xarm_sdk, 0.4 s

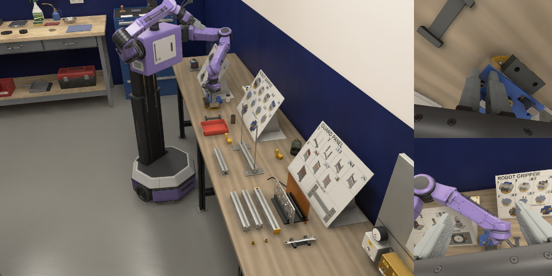R 389 48 560, 47 67 -57, 82 -57 0, 94. L 452 83 82, -1 0 -100, -98 19 1, 14. Base. Camera 1741 -1558 1138, -53 65 -54, 78 63 -2
right.set_servo_cartesian([388.7, 48.0, 559.7, -179.7, -55.0, 54.8])
right.set_gripper_position(850)
left.set_servo_cartesian([451.8, 82.9, 81.9, 179.7, 0.1, -101.0])
left.set_gripper_position(129)
base.move(0.0, 0.0, 0.0)

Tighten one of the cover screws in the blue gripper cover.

right.set_servo_cartesian([388.7, 48.3, 559.7, -179.8, -55.0, 54.8])
left.set_servo_cartesian([458.6, 83.4, 80.9, 179.6, 0.1, -62.7])
left.set_gripper_position(3)
base.move(0.3, 0.0, 0.0)
